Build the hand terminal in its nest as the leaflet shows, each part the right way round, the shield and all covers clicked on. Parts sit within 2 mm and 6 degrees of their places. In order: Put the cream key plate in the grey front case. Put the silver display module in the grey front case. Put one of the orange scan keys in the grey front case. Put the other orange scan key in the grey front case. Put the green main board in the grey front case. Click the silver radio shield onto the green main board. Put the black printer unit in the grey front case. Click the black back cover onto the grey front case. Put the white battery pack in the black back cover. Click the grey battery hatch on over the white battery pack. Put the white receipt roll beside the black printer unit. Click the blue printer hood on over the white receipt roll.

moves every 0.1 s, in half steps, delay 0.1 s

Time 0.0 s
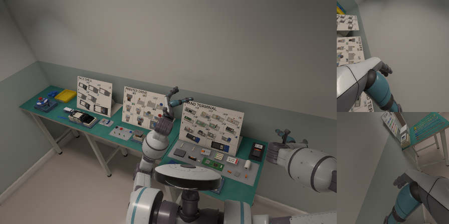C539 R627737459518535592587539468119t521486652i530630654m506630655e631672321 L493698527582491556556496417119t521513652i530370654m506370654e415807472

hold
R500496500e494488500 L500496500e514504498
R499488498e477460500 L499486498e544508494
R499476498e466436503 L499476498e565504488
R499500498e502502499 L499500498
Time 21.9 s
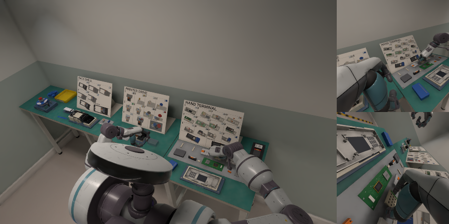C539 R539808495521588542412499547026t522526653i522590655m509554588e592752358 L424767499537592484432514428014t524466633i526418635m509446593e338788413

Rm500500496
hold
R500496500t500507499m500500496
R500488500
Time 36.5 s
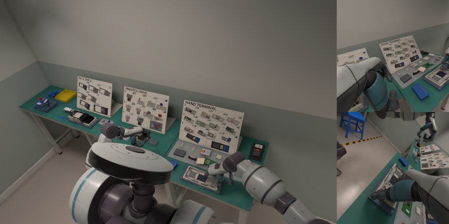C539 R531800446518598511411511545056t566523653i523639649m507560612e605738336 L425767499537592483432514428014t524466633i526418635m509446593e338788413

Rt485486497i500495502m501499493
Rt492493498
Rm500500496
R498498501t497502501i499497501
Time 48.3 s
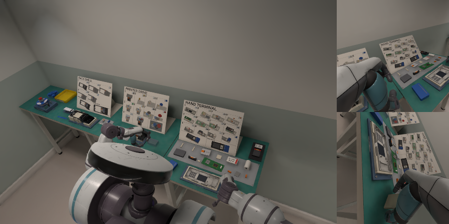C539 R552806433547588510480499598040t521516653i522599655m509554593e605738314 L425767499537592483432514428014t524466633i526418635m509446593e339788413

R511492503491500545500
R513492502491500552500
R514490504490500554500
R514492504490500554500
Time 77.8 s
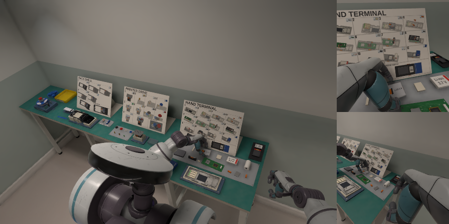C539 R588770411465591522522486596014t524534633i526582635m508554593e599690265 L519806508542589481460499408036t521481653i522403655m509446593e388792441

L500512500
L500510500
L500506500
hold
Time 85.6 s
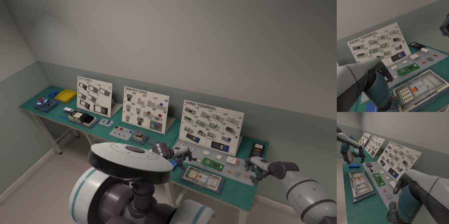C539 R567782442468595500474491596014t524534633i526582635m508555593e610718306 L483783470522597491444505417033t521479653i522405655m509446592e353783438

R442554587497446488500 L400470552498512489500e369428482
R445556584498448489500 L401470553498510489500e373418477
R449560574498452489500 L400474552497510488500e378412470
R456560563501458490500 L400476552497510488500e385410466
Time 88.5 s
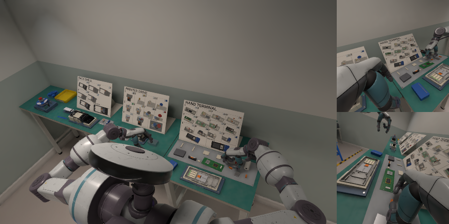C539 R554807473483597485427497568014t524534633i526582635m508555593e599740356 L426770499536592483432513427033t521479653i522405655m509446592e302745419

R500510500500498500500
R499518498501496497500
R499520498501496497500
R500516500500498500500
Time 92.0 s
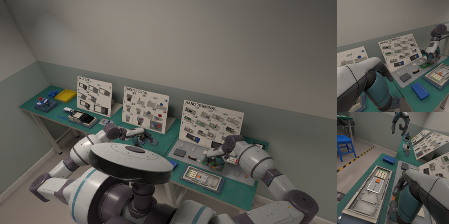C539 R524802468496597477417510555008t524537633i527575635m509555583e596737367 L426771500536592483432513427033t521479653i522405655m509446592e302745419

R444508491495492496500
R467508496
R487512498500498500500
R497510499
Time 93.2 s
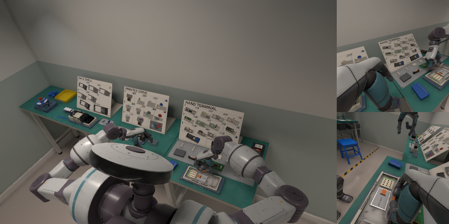C539 R512806466496595469415513551008t524537633i527575635m509555583e592740374 L426771500536592483432513427033t521479653i522405655m509446592e302745419

hold
R500502500500498500500
R500502500501496502500
R500502500
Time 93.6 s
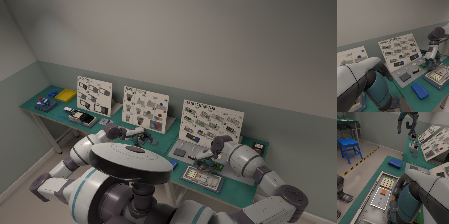C539 R512806466496595469415513550008t524537633i527575635m509555583e592740374 L426770500536592483432513427033t521479653i522405655m509446592e302745419

R500502500
R500504500
R500504500
R500504500
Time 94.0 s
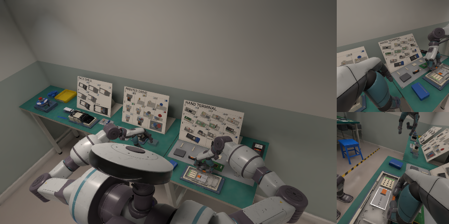C539 R512806466496595470414512550008t524537633i527575635m509555583e591741374 L426770500536592483432513427033t521479653i522405655m509446592e302745419

R498504501
R498504501
R500504500501500502500
R502504499505500513500
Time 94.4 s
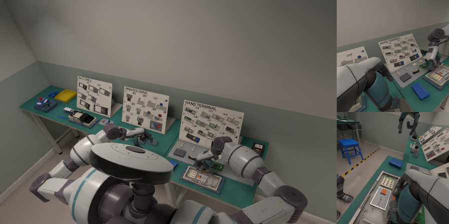C539 R512807466496595470414512550008t524537633i527575635m509555583e591741374 L426770500536592483432513427033t521479653i522405655m509446592e302745419

R505504497510500522500
R505504497509500516500
hold
hold
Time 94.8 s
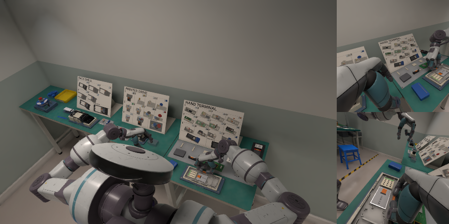C539 R512808466486596475413500550007t524537633i527575635m509555583e592745368 L426770499536592483432513427033t521479653i522405655m509446592e302745419

hold
Rt500501500i500498500
Rt500501500i500500501
Rt500499500i500501500
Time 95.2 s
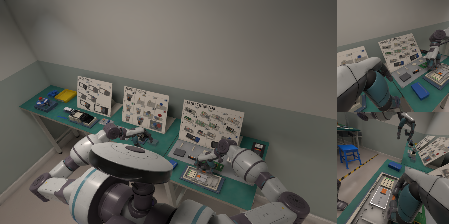C539 R512808466486596475413500550008t524537633i527575635m509555583e592745368 L426771500536592483432513427033t521479653i522405655m509446592e302745419

hold
Rt500498500i500502500
Rt500497500i499505500m500499504
Rt500498500
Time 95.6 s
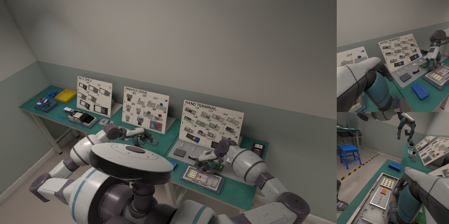C539 R512808466486596475413500550009t524536633i527577635m509555583e592745368 L426771500536592483432513427033t521479653i522405655m509446592e302745419

Ri499504500m500500503
Ri500503500
hold
Ri500501500
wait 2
R500490500t500503500i500497500m500500506
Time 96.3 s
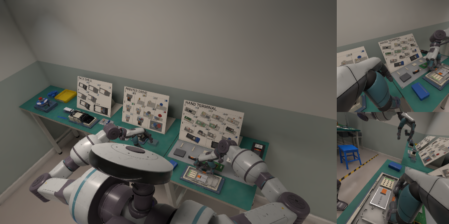C539 R512808466486596475413500550013t524534633i526582635m509554587e592745368 L426770500536592483432513427033t521479653i522405655m509446592e302745419

R504480500t500504500i500496500e507484500
R526476496500498500500i500496500m500500505
R552480490502496499500t500503500i500497500
R581488485503496501500
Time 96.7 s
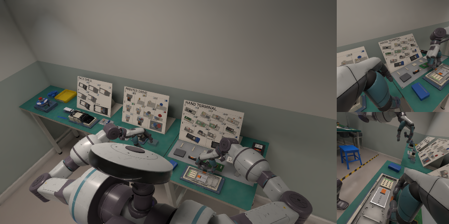C539 R516804465486596475413500549008t524538633i526578635m509554592e593743368 L426771500536592483432513427033t521479653i522405655m509446592e302745419

R601492482503494501500t500499500i500500501
R613496482504494500500t500499500i500498500m500500499e524480458
R614500481504494500500i500499500m500500501e522478462
R617502482502494499500m500500501e517482467
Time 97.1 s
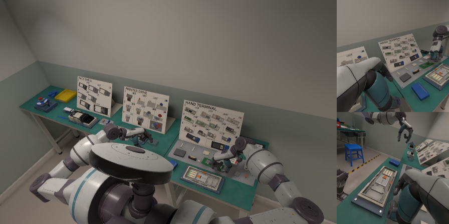C539 R538802462487597478411498546007t524538633i526577635m509554592e598740359 L426770500536592483432513427033t521479653i522405655m509446592e302745419

R614504481502494499500t500502500m500500501e514486473
R607506481503494498500e512488477
R597508483503494498500e509490483
R581510487
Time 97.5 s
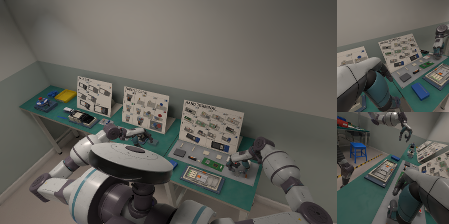C539 R565804457488597481409497541005t524540633i526576635m509554593e602736351 L426770500536592483432513427033t521479653i522405655m509446592e302745419

R560512492501496497500
R536518495
R515520498
R502512499
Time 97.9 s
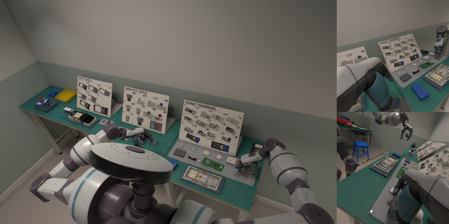C539 R574807456489598481408497539005t524540633i526576635m509554593e602737351 L426771500536592483432513427033t521479653i522405655m509446592e302745419

R500502500500500500500
hold
hold
R500510500
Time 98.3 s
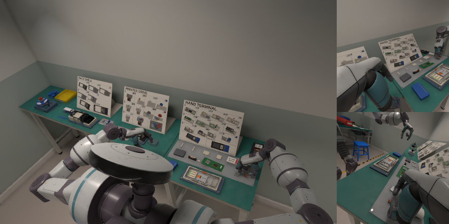C539 R574808456489598481408497539005t524540633i526576635m509554593e602737351 L426770500536592483432513427033t521479653i522405655m509446592e302745419

R499518498
R499520498
R500516500
R500514500
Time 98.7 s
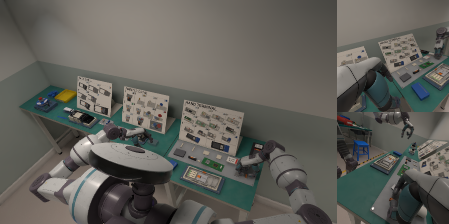C539 R574811456489598481408497539005t524540633i526576635m509554593e601739351 L426770500536592483432513427033t521479653i522405655m509446592e302745419

R500510500
hold
R500502500
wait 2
Rt500501500i500498500
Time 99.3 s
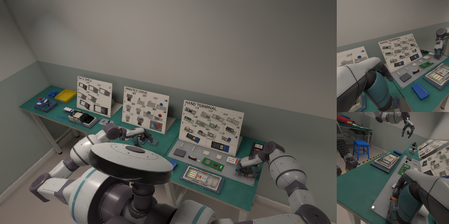C539 R574813456489598481408497539005t524540633i526576635m509554593e601739351 L426770500536592483432513427033t521479653i522405655m509446592e302745419

Rt500504500i501495500
hold
Rt500504500i501495500
Rt500503500i500495500
Rt500503500i500495500
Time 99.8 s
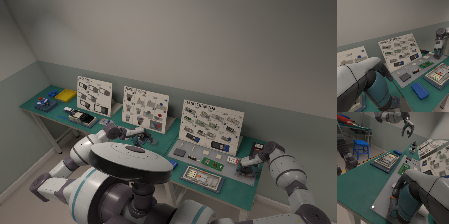C539 R574813456489598481408497539000t524544633i527571635m509554593e601739351 L426770500536592483432513427033t521479653i522405655m509446592e302745419

Rt500503500i501495500
Rt500500499i500499499m500500499
Rt500502498i500498498m500500497
Rm500499496
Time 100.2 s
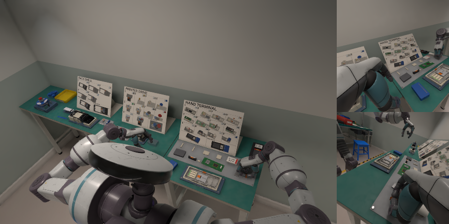C539 R574813456489598481408497539000t524545634i528568636m509554593e601739351 L426770500536592483432513427033t521479653i522405655m509446592e302745419

Rt501504499i501497499m500500496
Rm500500496
Rm500500496
Rt500503499m500500496
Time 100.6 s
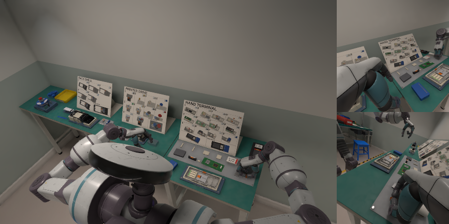C539 R574813456489598481408497539000t524545633i528568636m509554588e601739351 L426770500536592483432513427033t521479653i522405655m509446592e302745419

Rm500500496
R500500500
R500492500m500501497
R497482499500504500500
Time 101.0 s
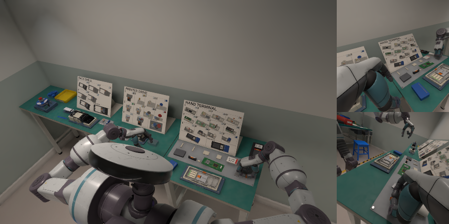C539 R574813456489598481408497539000t524546633i528568636m509554583e601739351 L426771500536592483432513427033t521479653i522405655m509446592e302745419

R485472497500512500500i500496498m500501498e513484478
R467468496502524499500
R448470494503540498500
R430478492503552498500
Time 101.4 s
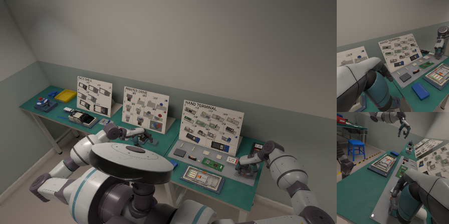C539 R570808456488598482412498548000t524545633i527568636m509555581e603737346 L426771500536592483432513427033t521479653i522405655m509446592e302745419

R421486488505558497500
R418490488505558497500
R421490488505556497500
R425494491505554497500e501504462
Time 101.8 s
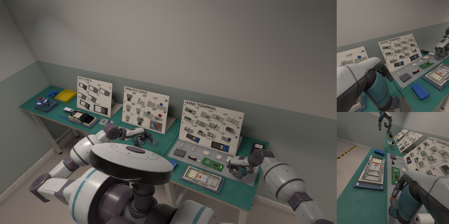C539 R552804453485598490443500582000t524545633i527568636m509555581e607733330 L426770500536592483432513427033t521479653i522405655m509446592e302745419

R425496491505552497500e486538469
R423496492502550496500e471572478
R423498492502554496500e465580493
R420500491503558494500e462578511
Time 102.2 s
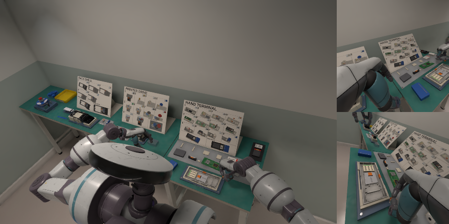C539 R538802452486599496474500596000t524545633i527568636m509555581e604741326 L426770500536592483432513427033t521479653i522405655m509446592e302745419

R414500492502560492500
R414498495500562493500
R417502493500560493500
R424502494499556491500
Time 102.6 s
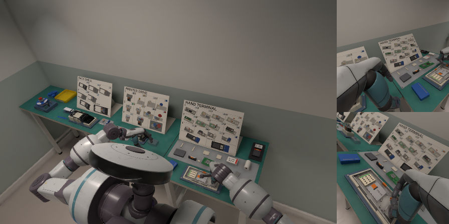C539 R518802450489599503523500597000t524545633i527568636m509555581e590764335 L426770500536592483432513427033t521479653i522405655m509446592e302745419

R432502496498548492500e425574577
R444506496497538495500e435556566
R459508497497528495500
R476512498498518497500
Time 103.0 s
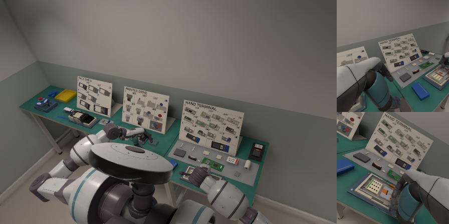C539 R505803449493600505553500585000t524545633i527568636m509555581e576777347 L426771500536592483432513427033t521479653i522405655m509446592e302745419

R490510499
R497506499499502498500
hold
R500502500
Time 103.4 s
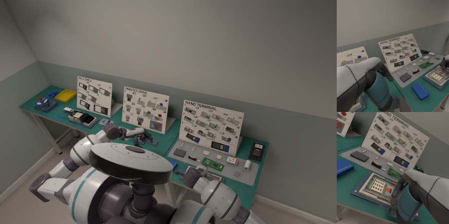C539 R503805448495600504558499582000t524545633i527568636m509555581e574779349 L426770500536592483432513427033t521479653i522405655m509446592e302745419

hold
hold
R502502499503500505500
R502502499509500511500
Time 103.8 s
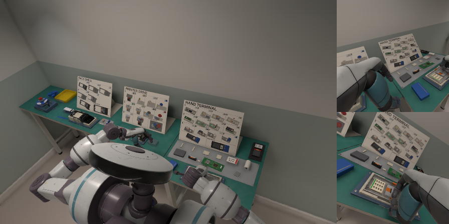C539 R503805448495600504558499582000t524545633i527568636m509555581e574779349 L426770500536592483432513427033t521479653i522405655m509446592e302745419

R503502498511500514500
R503502498510500513500
R500502500505500509500t502504498
hold
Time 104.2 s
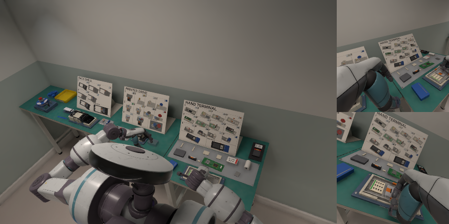C539 R503805448486599510558500581000t524545633i527568636m509555581e576779342 L426770500536592483432513427033t521479653i522405655m509446592e302745419

R500500500501500502500
hold
hold
hold
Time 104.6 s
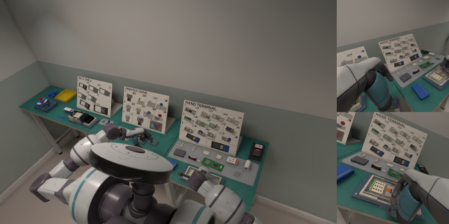C539 R503805448484598511558500581000t525545633i527568636m509555581e576779340 L426771500536592483432513427033t521479653i522405655m509446592e302745419

R500502500499492503500
R500502500499486503500
R502500499501490502500
hold
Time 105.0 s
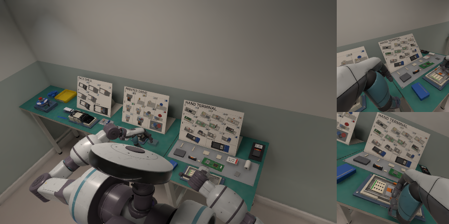C539 R503806448483598510554501584000t525545633i527568636m509555581e578778339 L426771500536592483432513427033t521479653i522405655m509446592e302745419

hold
hold
R499500503498498501500
R499500503497498502500
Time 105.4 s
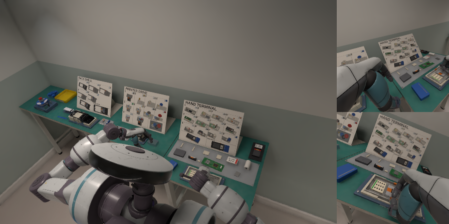C539 R503805448482598510552501585000t525545633i527568636m509555581e578778338 L426771500536592483432513427033t521479653i522405655m509446592e302745419

R501500502497500502500
R500502500
R500504500e504494502
R500504500
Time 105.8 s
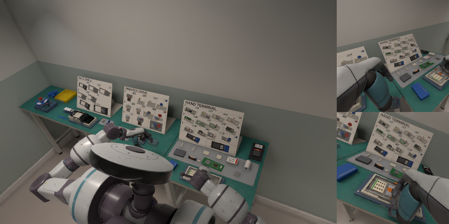C539 R503806448481598508552503585000t525545633i527568636m509555581e579777339 L426770500536592483432513427033t521479653i522405655m509446592e302745419

R500504500
hold
R498504501
hold
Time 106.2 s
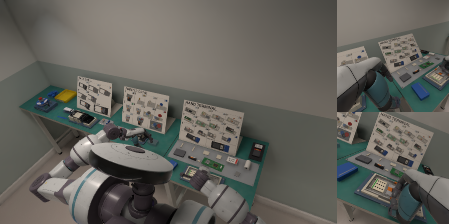C539 R503807448481598508552503585000t525545633i527568636m509555581e579777339 L426771500536592483432513427033t521479653i522405655m509446592e302745419

R500504500
R500504500
R502506499504500507500
R503508498509500516500
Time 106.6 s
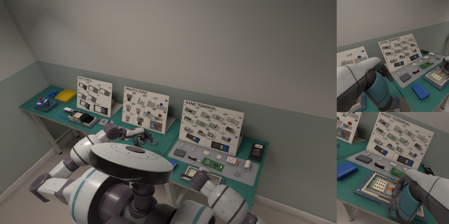C539 R503807449481598509552503585000t525545633i527568636m509555581e579777339 L426771500536592483432513427033t521479653i522405655m509446592e302745419

R505510497510500517500
R503506498508500514500
R501504497
hold
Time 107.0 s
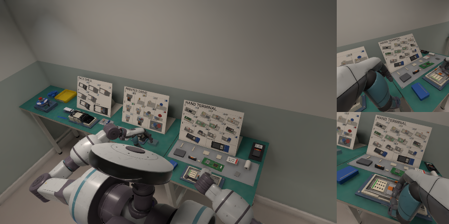C539 R503809448470594514552503586000t525545633i527568636m509555581e580777330 L426770499536592483432513427033t521479653i522405655m509446592e302745419

hold
Rt500502499i500498499
Rt500501500i500500501
Rt500499500i500501500
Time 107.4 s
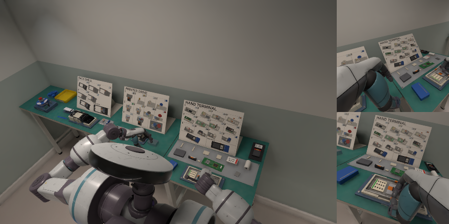C539 R503809448470594515552503586000t525545633i527568636m509555581e580777330 L426771500536592483432513427033t521479653i522405655m509446592e302745419

hold
Rt500498500i500502500
Rt500497500i500503500m500500501
Ri499505500m500499506
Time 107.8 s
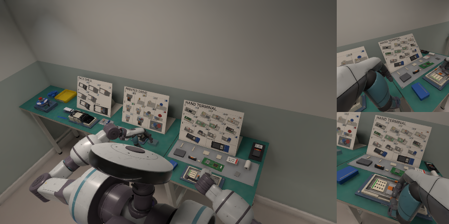C539 R503809448470594515552503586000t525543633i527570636m509555581e580777330 L426771500536592483432513427033t521479653i522405655m509446592e302745419

Rt499499500m500499509
Rt499501500m500499509
Rm500500503
Ri500500499m500500503
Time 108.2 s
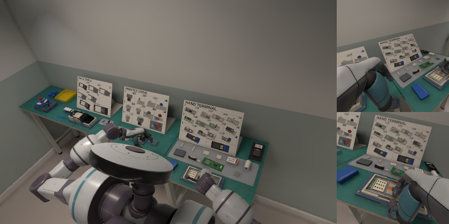C539 R503809448470594515552503586001t524542633i527574636m509554590e580777330 L426770500536592483432513427033t521479653i522405655m509446592e302745419

hold
Rm500500503
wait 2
Lt500501500i499498500
Lt500508502i499490501
Lt500521502i499478501
Lt500529499i500475499
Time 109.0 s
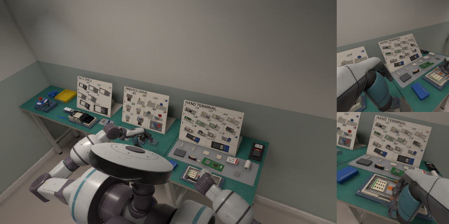C539 R503809448470594515552503586000t524543633i527574635m509554593e580777330 L426770500536592483432513427042t521484654i521398656m509446593e302745419

Lt501524498i501477497
Lt500515497
hold
Lt500503499
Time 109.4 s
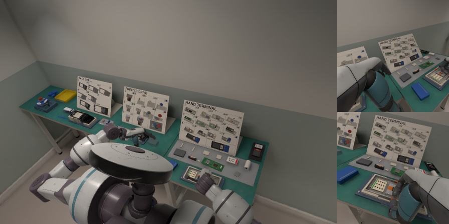C539 R503809448470594515552503586000t524543633i527574635m509554593e580777330 L426770500536592483432513427082t521511653i521372653m509446593e302745419

hold
hold
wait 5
R500490500t500499500i500501500 Lt500495502i500506502
R501480502500498500500t500495500i499504500 Lt500490502i500511502
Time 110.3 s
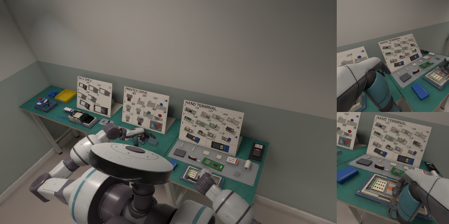C539 R503809448470594515552503586000t524543633i527574635m509554593e580777330 L426770500536592483432513427085t521514652i521371653m509446593e302745419

R505476513500486500500t500492500i499508500 Lt500487501i500513501
R510478524501472497500t500490500i499510500 Lt500488500i500512500
R515484538502458496500t500492500i499508500e542448524 Lt500490500i500510500
R520492546502448496500 Lt500490500i500510500
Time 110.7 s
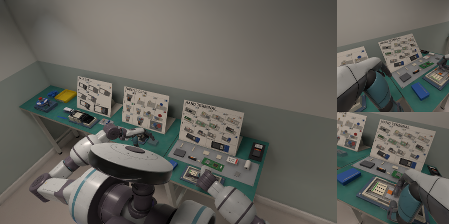C539 R504804452470595511539502592014t524534633i526583635m509554593e586770334 L426770500536592483432513427062t522499653i522387654m509446593e302745419

R523494551502442496500 L500500500t500490499i500510495
R523496551502440496500 Lt500490495i501510489
R523496551505440497500 Lt501490488i502509485
R523496551505440497500 Lt502489483i502509486
